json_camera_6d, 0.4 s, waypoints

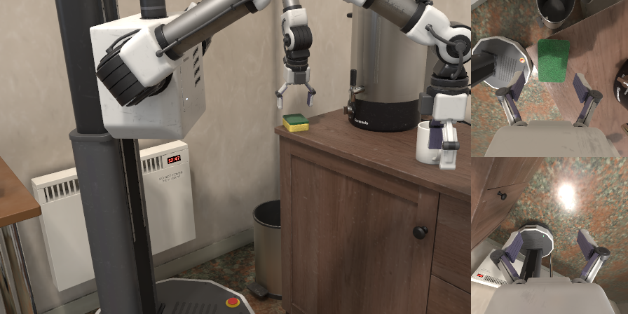R 393 3 942, 5 93 36, -16 36 -92, 96. L 189 -165 1569, 1 86 52, 98 -10 14, 86. Camera 1301, -5 -93 -36
{"right": {"position": [0.393, 0.003, 0.942], "rotation": [0.986, 0.016, -0.167, -0.162, 0.364, -0.917], "gripper": 0.096}, "left": {"position": [0.189, -0.165, 1.569], "rotation": [-0.175, -0.506, 0.845, 0.984, -0.101, 0.144], "gripper": 0.086}}

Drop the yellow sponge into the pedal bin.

{"right": {"position": [0.394, 0.003, 0.942], "rotation": [0.986, 0.017, -0.167, -0.162, 0.363, -0.917], "gripper": 0.096}, "left": {"position": [0.194, -0.114, 1.606], "rotation": [-0.176, -0.508, 0.843, 0.984, -0.104, 0.143], "gripper": 0.086}}
